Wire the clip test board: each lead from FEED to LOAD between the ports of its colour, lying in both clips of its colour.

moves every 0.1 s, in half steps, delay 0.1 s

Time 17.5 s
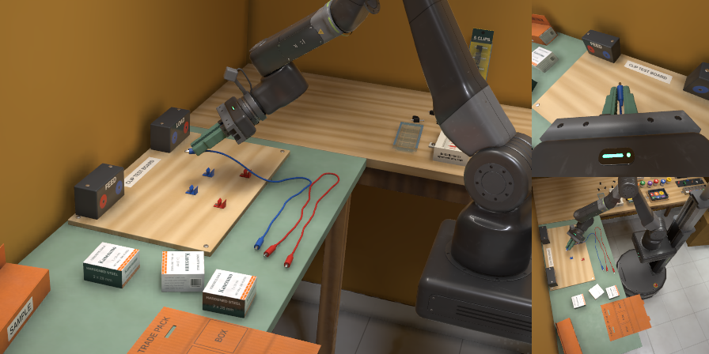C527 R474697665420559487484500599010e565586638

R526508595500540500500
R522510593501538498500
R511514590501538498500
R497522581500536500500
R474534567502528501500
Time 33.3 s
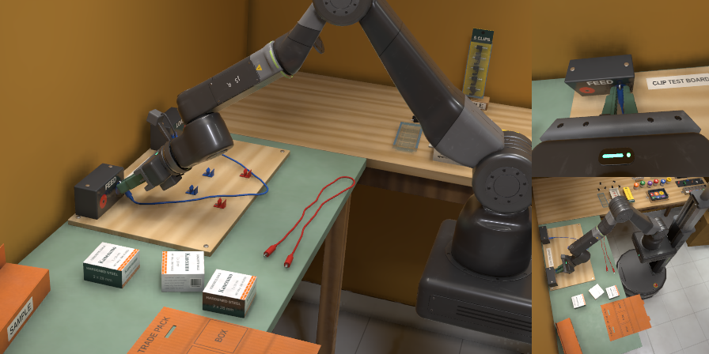C527 R439710640425561526532500595011e540599618

R479498508
hold
hold
R493496502
R504496499
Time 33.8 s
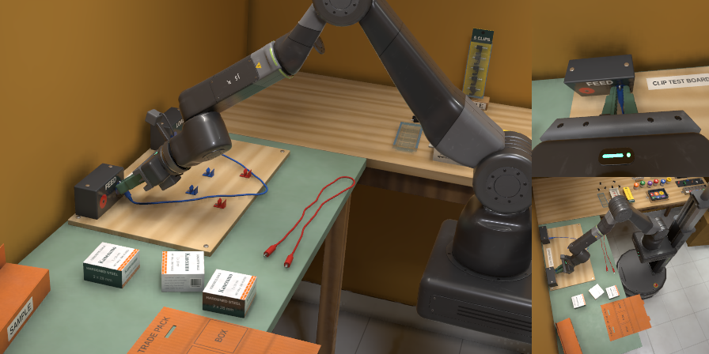C527 R439710640425561525532500595011e540599619

R509496499
R509496497
hold
hold
hold
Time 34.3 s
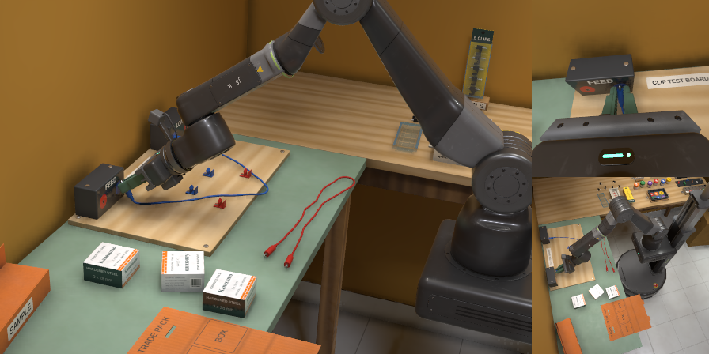C527 R440709640425560526532500595011e540598617

R497500501
R491500503
R487500506
R485498506
R479496508
R474496508
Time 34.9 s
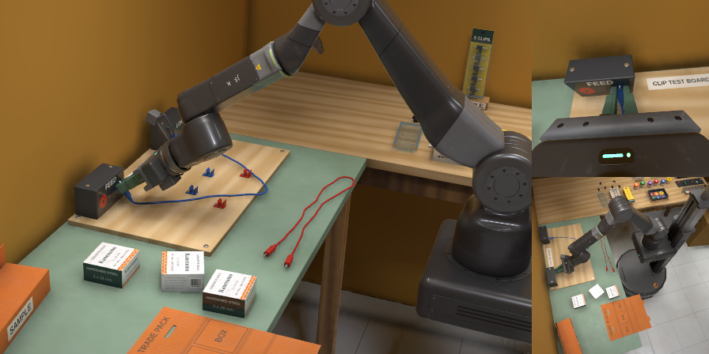C527 R439710640425561526532500595011e540599619

R474496510
R476496509
R491498503
R503498499
R509498497
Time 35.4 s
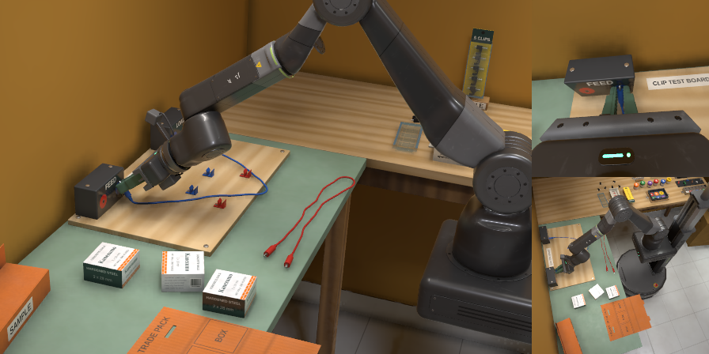C527 R439710640425561525532500595011e540599618

R509498497
R507496498
hold
hold
hold
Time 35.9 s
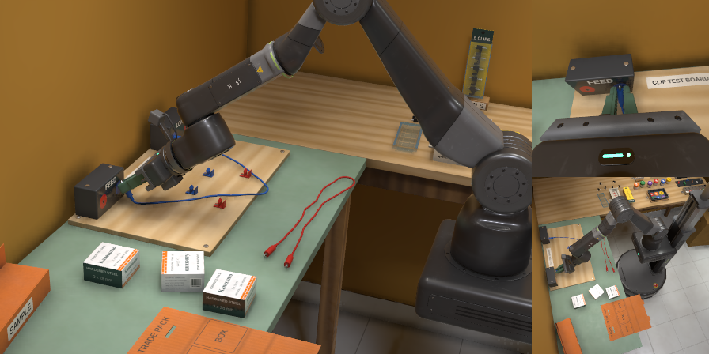C527 R440710640425560526532500595011e540598617

R509498497499498502500
R515496492497494501500
R516496490495486503500
R513498494491480503500e508494509
R513498494489474501500
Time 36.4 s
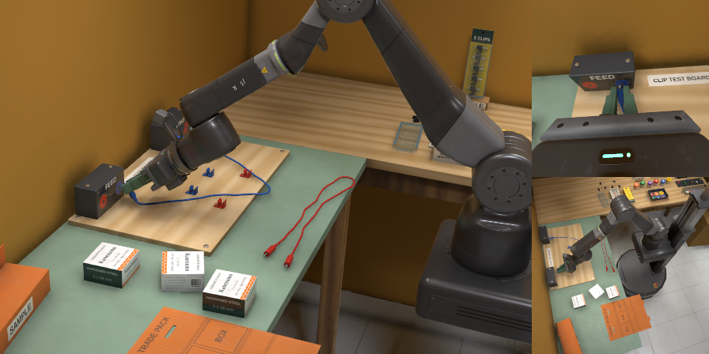C527 R442709638422560518525503597011e542597617

R511498491487470496500
R513498492486468491500
R513500494486466485500
R511502493490468480500
R509502492494470473500
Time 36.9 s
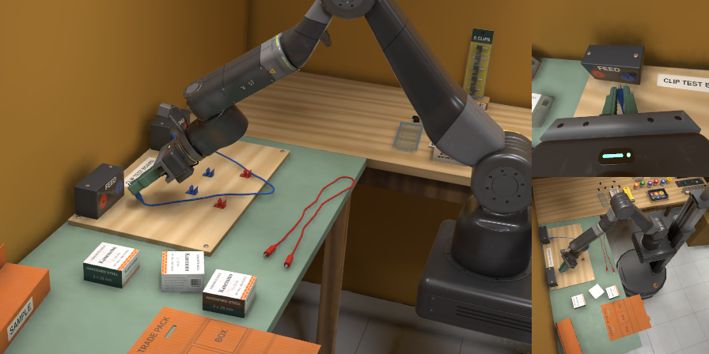C527 R445709636426567488497515599011e543597621

R509502492498472468500
R510504495504476463500
R510506495511480459500
R508506494519486456500
R508508494523490455500
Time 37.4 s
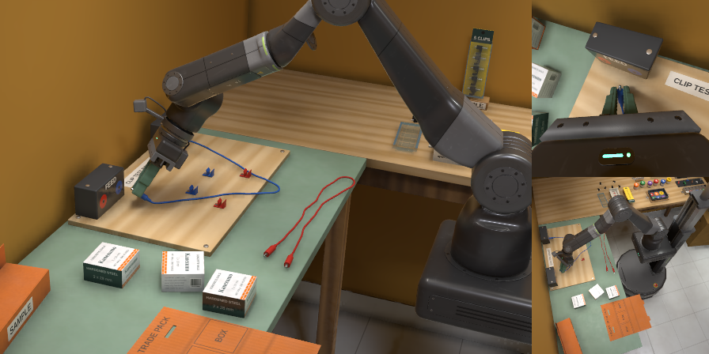C527 R447711635457587477481516597011e538601617

R508510494528494459500
R506508496528498465500
R503510497522500478500
R503512499513500487500
R504516499506500496500
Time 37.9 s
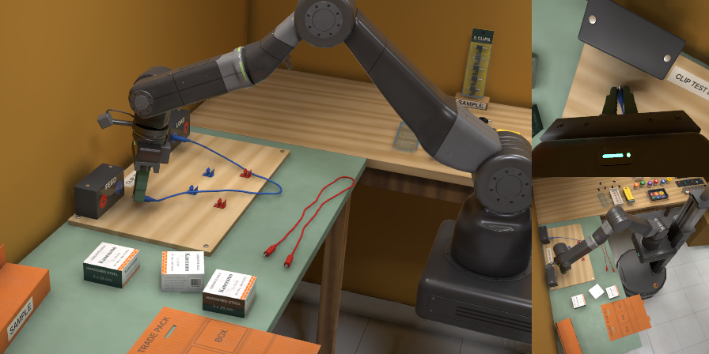C527 R448713633485599495480502598011e532607611

R503516499503500499515
R503510499500500500500
hold
R502500501
hold
